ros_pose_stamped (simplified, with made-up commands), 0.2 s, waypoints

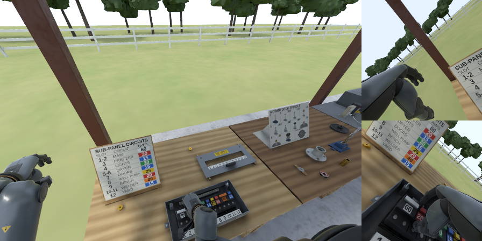R 344 -135 66, -1 -2 -100, 100 0 -1, 34, tips 16 21 123, 26 71 124, 6 71 124, -14 43 56. L 522 361 361, 33 11 -94, -91 -24 -35, 69, tips 17 -4 124, 27 -89 125, 6 -89 124, -13 -40 67. Base. Camera 133 -26 796, 75 -24 -61, -30 -95 0
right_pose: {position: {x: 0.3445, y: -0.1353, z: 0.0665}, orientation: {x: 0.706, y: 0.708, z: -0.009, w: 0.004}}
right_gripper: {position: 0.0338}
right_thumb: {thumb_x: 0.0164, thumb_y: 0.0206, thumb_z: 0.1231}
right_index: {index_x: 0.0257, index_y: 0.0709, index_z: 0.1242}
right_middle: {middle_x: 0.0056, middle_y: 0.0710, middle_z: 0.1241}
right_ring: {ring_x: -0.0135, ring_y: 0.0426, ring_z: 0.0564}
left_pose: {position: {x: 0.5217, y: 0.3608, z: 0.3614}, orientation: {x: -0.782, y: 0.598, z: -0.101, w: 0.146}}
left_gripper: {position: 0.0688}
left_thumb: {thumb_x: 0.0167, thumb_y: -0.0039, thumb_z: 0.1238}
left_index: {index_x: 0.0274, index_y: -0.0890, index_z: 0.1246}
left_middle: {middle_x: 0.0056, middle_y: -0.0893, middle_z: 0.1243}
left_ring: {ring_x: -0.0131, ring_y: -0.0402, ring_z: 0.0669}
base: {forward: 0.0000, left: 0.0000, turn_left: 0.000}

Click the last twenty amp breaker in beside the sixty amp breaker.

right_pose: {position: {x: 0.3447, y: -0.1353, z: 0.0684}, orientation: {x: 0.706, y: 0.708, z: -0.008, w: 0.006}}
right_gripper: {position: 0.0189}
right_thumb: {thumb_x: 0.0179, thumb_y: 0.0376, thumb_z: 0.1191}
right_index: {index_x: 0.0252, index_y: 0.0623, index_z: 0.1222}
right_middle: {middle_x: 0.0056, middle_y: 0.0635, middle_z: 0.1216}
right_ring: {ring_x: -0.0134, ring_y: 0.0423, ring_z: 0.0567}
left_pose: {position: {x: 0.5212, y: 0.3608, z: 0.3616}, orientation: {x: -0.781, y: 0.598, z: -0.102, w: 0.147}}
left_gripper: {position: 0.0685}
left_thumb: {thumb_x: 0.0168, thumb_y: -0.0039, thumb_z: 0.1238}
left_index: {index_x: 0.0272, index_y: -0.0889, index_z: 0.1246}
left_middle: {middle_x: 0.0056, middle_y: -0.0895, middle_z: 0.1244}
left_ring: {ring_x: -0.0131, ring_y: -0.0402, ring_z: 0.0670}
